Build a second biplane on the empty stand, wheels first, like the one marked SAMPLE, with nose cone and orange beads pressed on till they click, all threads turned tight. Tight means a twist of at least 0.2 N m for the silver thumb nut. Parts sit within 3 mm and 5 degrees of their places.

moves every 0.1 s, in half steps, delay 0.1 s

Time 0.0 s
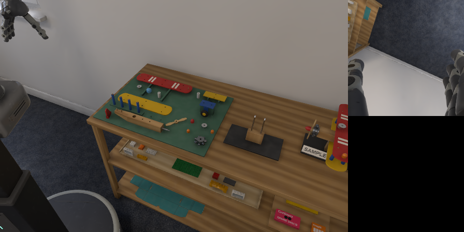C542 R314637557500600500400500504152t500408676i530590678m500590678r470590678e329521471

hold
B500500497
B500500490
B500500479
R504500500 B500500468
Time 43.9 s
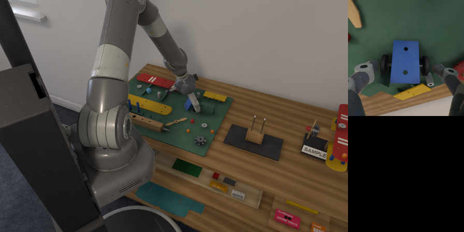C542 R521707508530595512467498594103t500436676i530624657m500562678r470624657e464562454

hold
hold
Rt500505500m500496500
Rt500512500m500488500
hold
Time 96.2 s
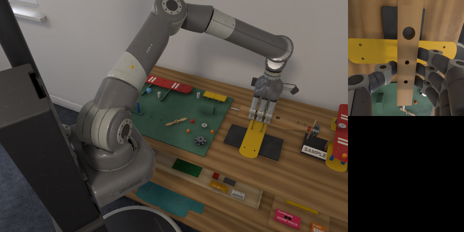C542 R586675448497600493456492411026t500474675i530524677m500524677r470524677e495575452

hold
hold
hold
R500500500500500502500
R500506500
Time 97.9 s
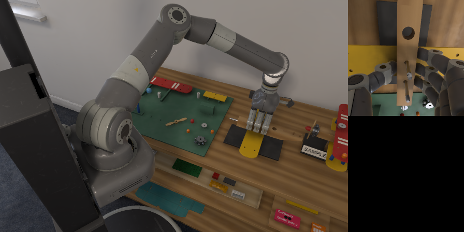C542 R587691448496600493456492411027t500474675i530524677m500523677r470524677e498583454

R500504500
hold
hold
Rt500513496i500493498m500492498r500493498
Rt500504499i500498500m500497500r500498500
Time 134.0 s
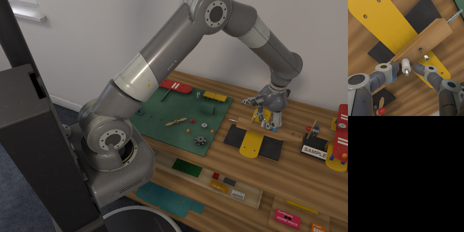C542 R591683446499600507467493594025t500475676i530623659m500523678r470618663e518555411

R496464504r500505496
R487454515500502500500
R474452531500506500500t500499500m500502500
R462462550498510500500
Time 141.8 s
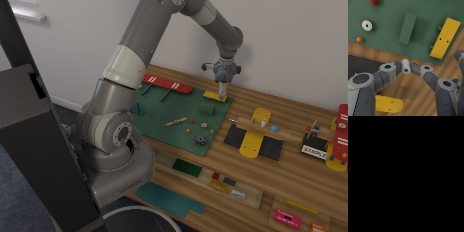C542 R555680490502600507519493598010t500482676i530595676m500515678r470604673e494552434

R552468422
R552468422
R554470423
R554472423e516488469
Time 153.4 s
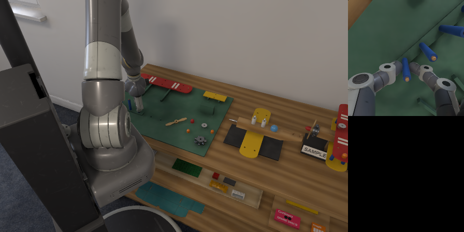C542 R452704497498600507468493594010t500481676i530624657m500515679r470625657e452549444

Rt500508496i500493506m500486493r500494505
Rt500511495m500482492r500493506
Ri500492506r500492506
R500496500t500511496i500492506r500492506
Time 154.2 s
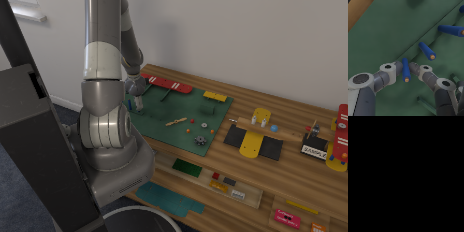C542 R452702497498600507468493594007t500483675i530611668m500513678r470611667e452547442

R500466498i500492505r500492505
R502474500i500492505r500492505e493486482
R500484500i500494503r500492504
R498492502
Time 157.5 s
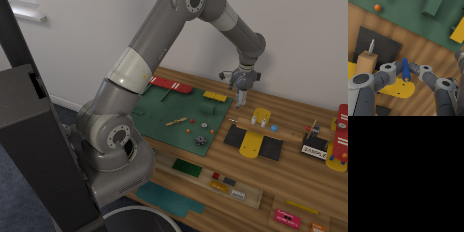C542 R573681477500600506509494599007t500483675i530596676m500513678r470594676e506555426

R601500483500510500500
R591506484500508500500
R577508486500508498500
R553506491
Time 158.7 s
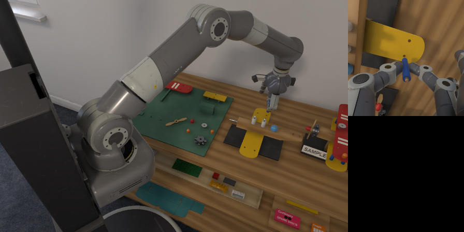C542 R603683471502600507519493598007t500483675i530596676m500513678r470594676e523572425

R500514500
R500518500
R498518500
R500516500
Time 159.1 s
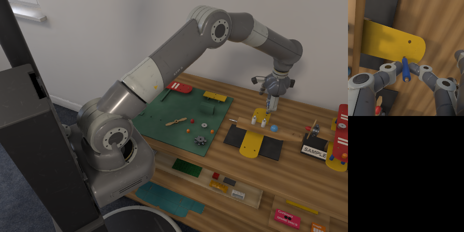C542 R603685471502600507519493598007t500483675i530596676m500513678r470594676e523574426

R500512500
R500508498
R500504498
R500502500
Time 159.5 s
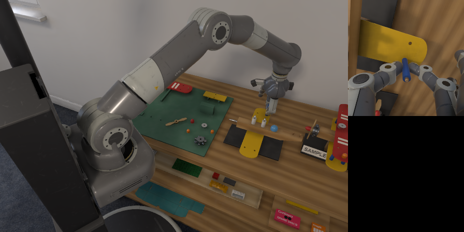C542 R603688471502600507519493598007t500483675i530596676m500513678r470594676e524575426

hold
hold
hold
Rt500506498m500492497
Rt500500499m500499500
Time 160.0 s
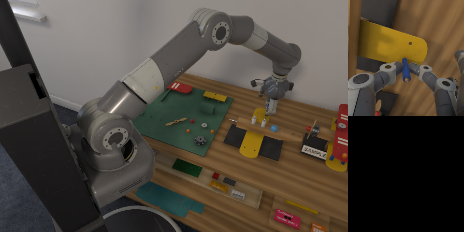C542 R603689472502600507519493598007t500483675i530596676m500513678r470594676e524575426

Rt500498500m500501500
Rt500497500m500502500
Rt500496500m500504499
Rt500494500i500508496m500507500r500509496
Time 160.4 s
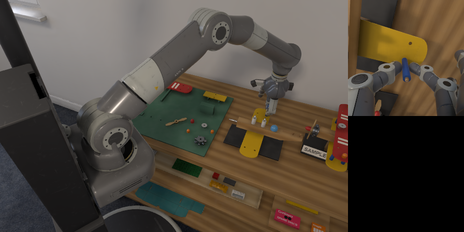C542 R603689472502600507519493598012t500480676i530596676m500515678r470594676e524575426

Ri500517490m500507500r500519490
Rt500497500i500517490r500520489
Ri500516489m500502500r500517489
Ri500514489r500513490
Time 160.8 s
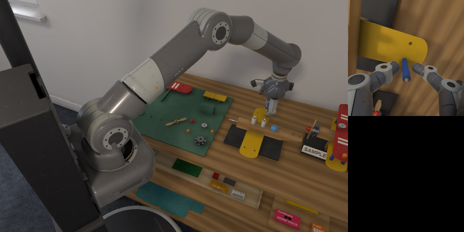C542 R603689472502600507519493598024t500475676i530611668m500522678r470612667e524575426

R500498500i500511491r500509492
R500494498r500507494e496498506
R500482498
R498470500i500502499
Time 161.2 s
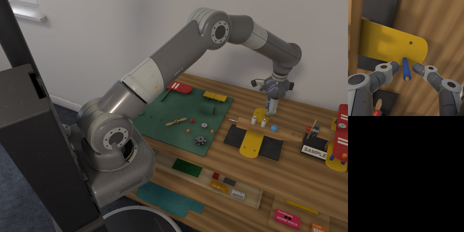C542 R603688471502600507519493598024t500475676i530623658m500522678r470622659e523575426

R494460498
R484452499500498500500
R468456502500496502500
R446468507500494502500i500502498
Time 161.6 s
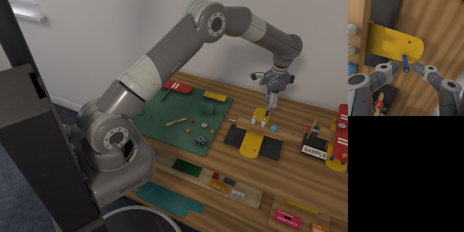C542 R601678471502600507518493598024t500475676i530623658m500522678r470625657e520569425

R425484514498494500500i500502498m500501500
R407496520498492500500
R399502519500490500500
R397504519500490502500i500503497
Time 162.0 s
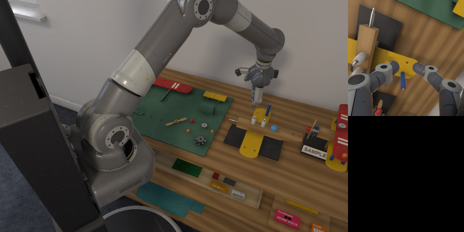C542 R583676475501600507512493599024t500475676i530623659m500523678r470625657e511558425

R397504519500490502500
R397506521498490500500
R395506521498490500500
R395506521500490502500
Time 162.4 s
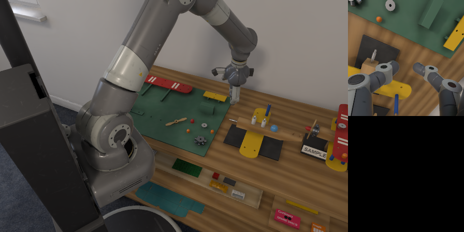C542 R562677478501600507506493600025t500475676i530623659m500523678r470625657e499548425

R397506521500490502500
R397506519500490502500e450478506
R397504521500490502500
R397504521500492500500
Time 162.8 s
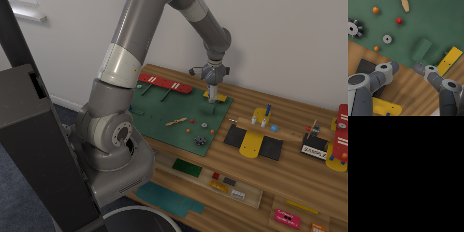C542 R536678484500600507497493600025t500475676i530622659m500523678r470625657e488543426

R397506519498492500500
R397506519498490502500
R397506521500490502500
R397506519500490500500
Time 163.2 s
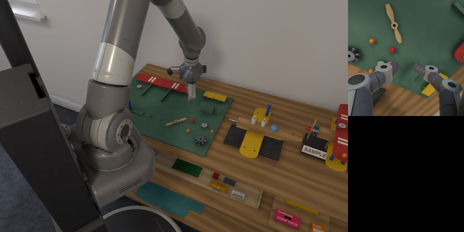C542 R513680488499600507490493599025t500475676i530623659m500523678r470625657e478539426

R397506519500490500500
R395504521500490500500
R395504521500490502500
R397506519500490502500
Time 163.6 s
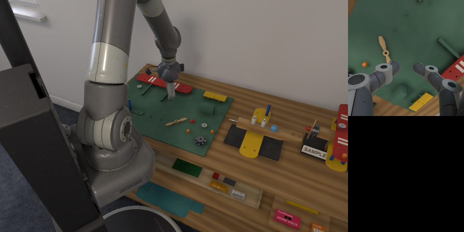C542 R493681492499600507484493598025t500475676i530622659m500523678r470625657e468537428

R397506519500490500500
R397506519500490500500
R397506519500490500500
R397506521502490502500
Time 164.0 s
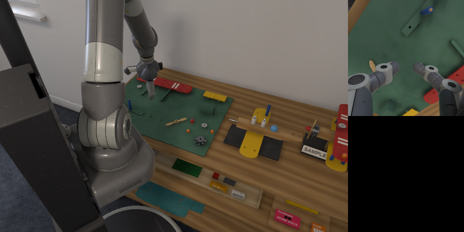C542 R466682497499600506475494597025t500475676i530622659m500523678r470625657e459537430

R403504519502490502500
R415504516500492500500e455508510
R433504513500494500500
R456502508
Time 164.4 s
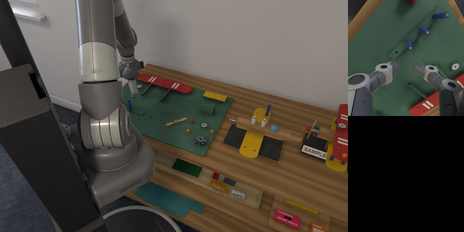C542 R448683501498600507469493595025t500475676i530622659m500523678r470625657e449539432

R478500505500498502500
R492500502500498502500
R498500500
hold
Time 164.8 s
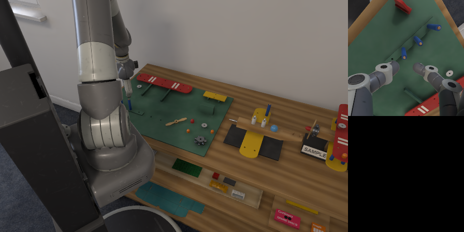C542 R441684503498600506467493594025t500475676i530622659m500523678r470625657e446540433

hold
R500506500
R500514500
R502524500
R502532500
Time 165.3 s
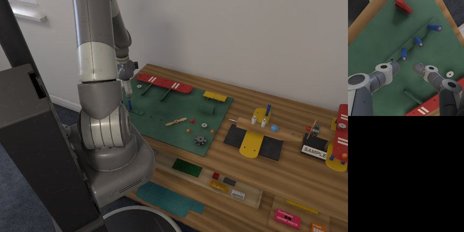C542 R441685503497600506467493594025t500475676i530622659m500523678r470625657e446541434

R500540500
R500546500
R500546500
R500544500
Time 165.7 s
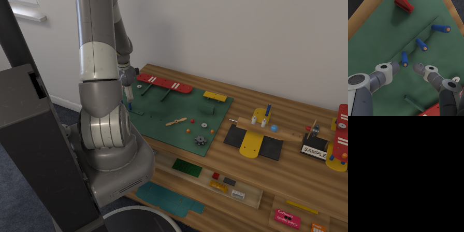C542 R441694503497600506468493594025t500475676i530622659m500523678r470625657e446545440

R500536498
R500528500
R500518500
R500508500
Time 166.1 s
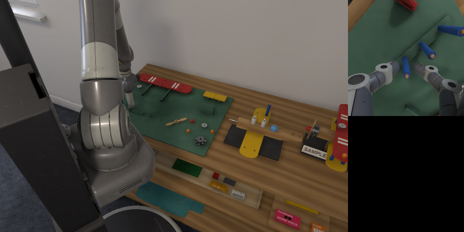C542 R441702503497600506467493594025t500475676i530622659m500523678r470625657e446550445

hold
hold
R500500500t500503500i500502498m500496500
Rt500504500m500495500
hold
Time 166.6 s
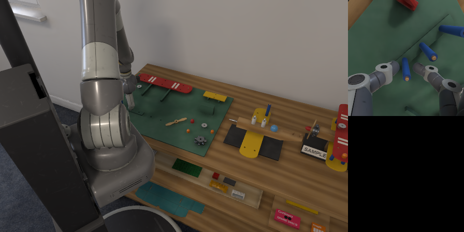C542 R441703503497600506467493594024t500476676i530622659m500523678r470625657e446551445

Rt500504500m500495500
Rt500504500m500495500
Rt500504500m500495500
Rt500504500m500495500
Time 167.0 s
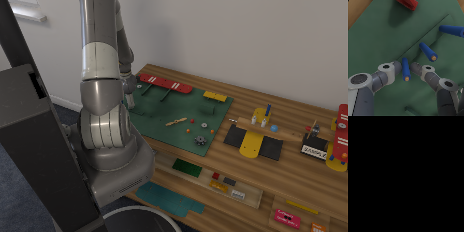C542 R441704503497600506467493594013t500480675i530621660m500517678r470625657e446551445

Rt500499500m500499499
Rt500503499i500502498m500493497r500498501
Rt500508497i500498502m500487494r500495505
Rt500511496i500494505m500483493r500493506
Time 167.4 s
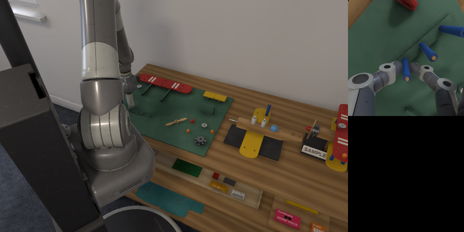C542 R441703503497600506467493594010t500481676i530621660m500515678r470624657e446551445

R500496500i500492506r500492506
R500492500t500511496i500491506r500492506
R500482498i500493505r500492506
R500472498i500492505r500492505
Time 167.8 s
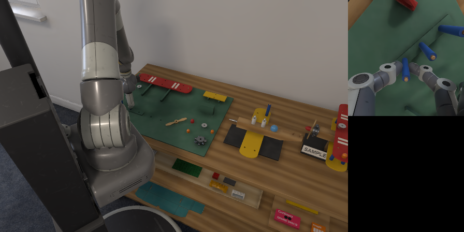C542 R441703503497600506467493594008t500482676i530613667m500513677r470615664e446550445

R500466500i500492505r500492505
R500466500r500492505
R500474500i500494503r500492505
R500484500i500495502r500492505
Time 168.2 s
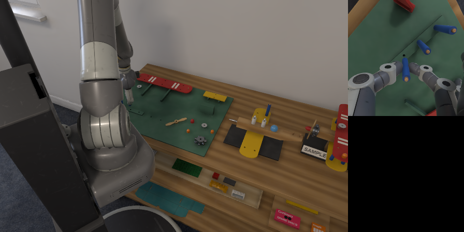C542 R441697503497600507468493594007t500483675i530605671m500513677r470607670e447546441

R500492500
Ri500495502r500496502
Ri500495502
hold
